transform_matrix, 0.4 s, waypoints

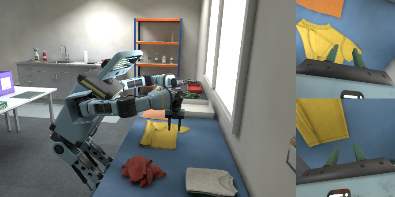R 613 -199 135, 0 1 -100, 100 -2 0, 45. L 610 193 133, 0 0 -100, 100 -1 0, 45. Base. Camera 631 -1428 662, -14 95 -27, 99 15 2
right matrix: 0.015 1.000 -0.001 0.613 1.000 -0.015 0.006 -0.199 0.006 -0.001 -1.000 0.135; gripper: 0.045
left matrix: 0.006 1.000 0.001 0.610 1.000 -0.006 -0.002 0.193 -0.002 0.001 -1.000 0.133; gripper: 0.045
base: 0.000 0.000 0.000

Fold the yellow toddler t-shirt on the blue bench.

right matrix: 0.016 1.000 0.003 0.613 1.000 -0.016 0.005 -0.198 0.005 0.003 -1.000 0.107
left matrix: 0.005 1.000 0.005 0.637 1.000 -0.005 -0.002 0.162 -0.002 0.005 -1.000 0.105
